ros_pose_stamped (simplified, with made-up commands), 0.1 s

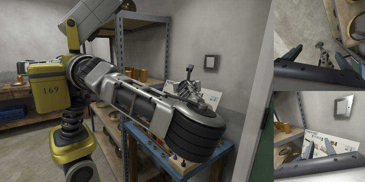R 516 -202 320, 80 59 -9, 60 -79 15, 35. L 120 471 144, 0 0 -100, 78 -63 0, 110. Base. Camera -79 -628 482, 54 80 -28, 83 -56 -2
right_pose: {position: {x: 0.5161, y: -0.2021, z: 0.3200}, orientation: {x: -0.681, y: -0.283, z: -0.656, w: 0.162}}
right_gripper: {position: 0.0350}
left_pose: {position: {x: 0.1196, y: 0.4705, z: 0.1441}, orientation: {x: -0.901, y: -0.433, z: 0.001, w: 0.002}}
left_gripper: {position: 0.1100}
base: {forward: 0.0000, left: 0.0000, turn_left: 0.000}

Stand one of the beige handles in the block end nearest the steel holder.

right_pose: {position: {x: 0.5301, y: -0.2025, z: 0.2701}, orientation: {x: -0.780, y: -0.196, z: -0.570, w: 0.168}}
left_pose: {position: {x: 0.1196, y: 0.4706, z: 0.1438}, orientation: {x: -0.901, y: -0.433, z: 0.001, w: 0.002}}
base: {forward: -0.0001, left: 0.0000, turn_left: 0.000}
